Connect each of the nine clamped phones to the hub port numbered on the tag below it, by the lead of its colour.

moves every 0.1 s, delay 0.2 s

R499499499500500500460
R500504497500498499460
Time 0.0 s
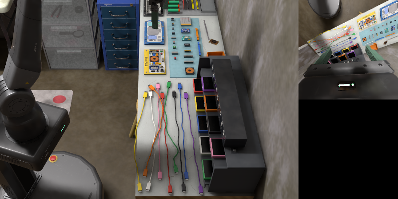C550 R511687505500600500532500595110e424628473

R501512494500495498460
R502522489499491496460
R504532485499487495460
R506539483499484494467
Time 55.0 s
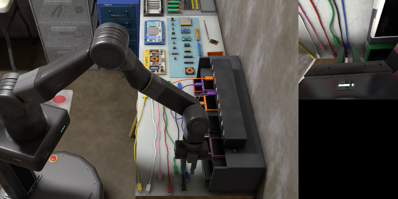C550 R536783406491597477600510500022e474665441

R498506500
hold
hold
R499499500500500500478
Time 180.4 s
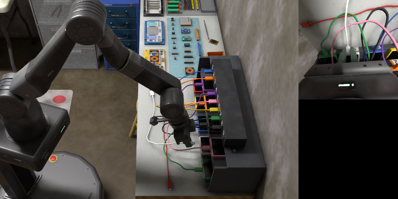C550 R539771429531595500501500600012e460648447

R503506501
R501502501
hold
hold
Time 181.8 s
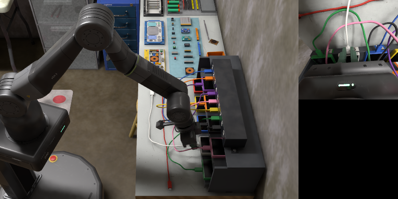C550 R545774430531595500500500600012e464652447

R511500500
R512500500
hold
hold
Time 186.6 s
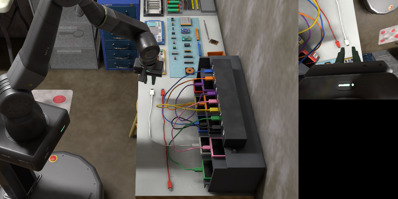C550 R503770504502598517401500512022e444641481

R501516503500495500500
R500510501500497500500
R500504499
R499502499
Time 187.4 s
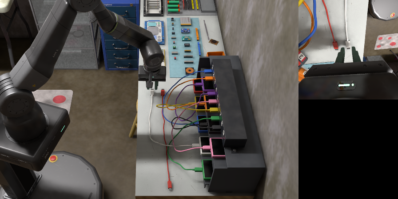C550 R505779506501598517400500503022e450646485

hold
hold
R499499499
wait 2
R498507496500499500503
R498514494500498500500
R499516495500498500500
R499514498
R499508500
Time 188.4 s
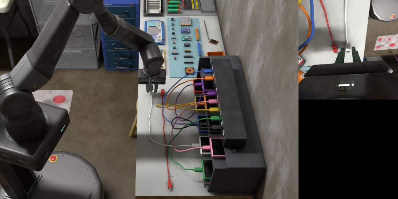C550 R505785505500599517400500501025e453649485

R499502500
hold
R499499499500500500475
hold
hold
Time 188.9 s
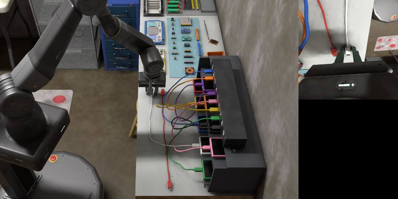C550 R504786505500599517400500501025e454651486

hold
hold
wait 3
R495490499500501500500
R490481498500503500500
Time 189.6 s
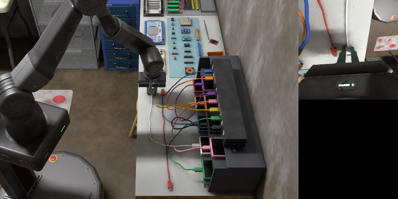C550 R505786505500599517400500501015e454651486

R480471492500507499500
R471466485500512500500
R469465475500516500500
R472468468500517500500
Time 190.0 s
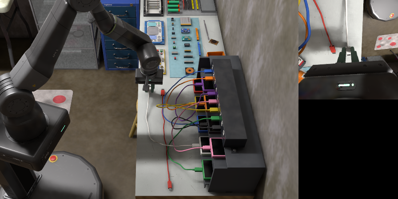C550 R499777503502599517400500509015e444640481

R477470461500516500500
R482471457500516500500
R488473454500516501500
R493475452500517501500
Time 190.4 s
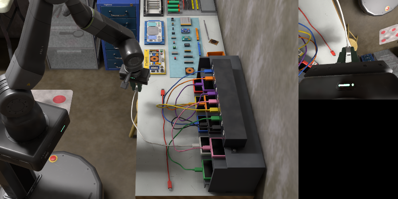C550 R486762486507598517407501536015e428628469

R499477450499517500500
R504478450499516500500
R510479450499516500500
R515481450499517500500
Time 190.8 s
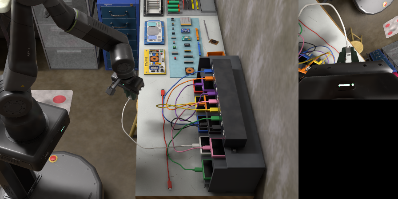C550 R485751465510598514419500558015e419623458

R521483452499517500500
R526484454500516500500
R531486457500516500500
R534487459499517500500
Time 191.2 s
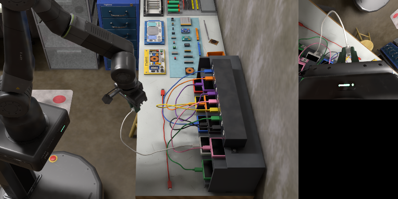C550 R492744446513598512434500575015e419623451

R538489463499517500500
R542491467499516499500
R545494472499516499500
R548496476500517500500
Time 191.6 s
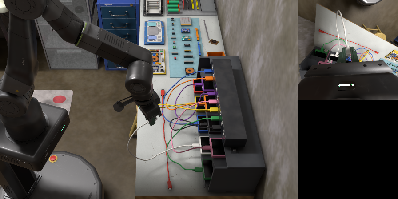C550 R508739429515599508455500589015e429627445

R550498481500517500500
R551499485500516499500
R550501490499516499500
R547503494499515499500
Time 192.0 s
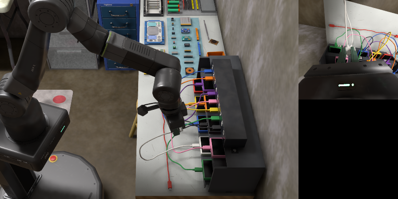C550 R532738418516599503481500598015e445636442

R539505498500512499500
R530504499500508499500
R520503500500504499500
R513502501
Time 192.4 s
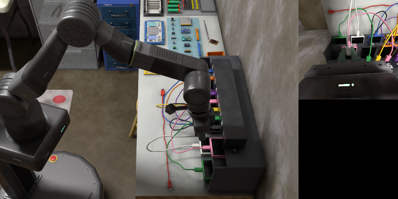C550 R549740416517599500499500600015e458646441

R506501500
R502500500
hold
hold
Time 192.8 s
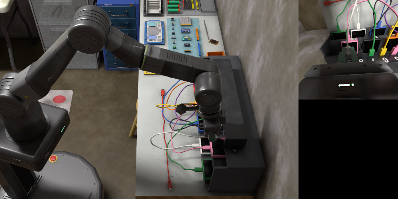C550 R554741416517598499501500600015e461649441

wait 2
R501499500
R504499500
R504499501
R503499501
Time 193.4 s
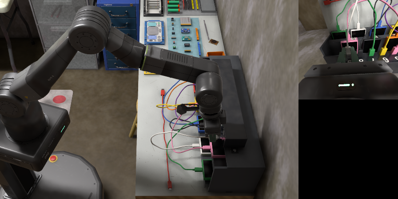C550 R555741416517598499501500600015e462650441

R503499500
R505499499
R507500500
R509500500
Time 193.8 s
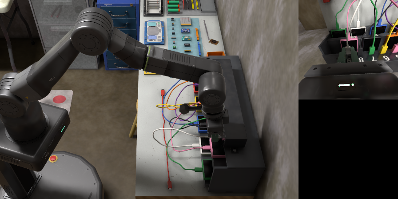C550 R557741416517599499501500600015e463651441

R510500500
R511500500
hold
hold
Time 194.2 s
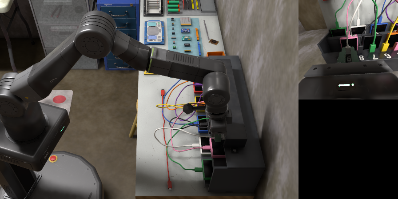C550 R558741416515599500501500600015e466654441

hold
R506500500
R502500500
R500500500
R498500500
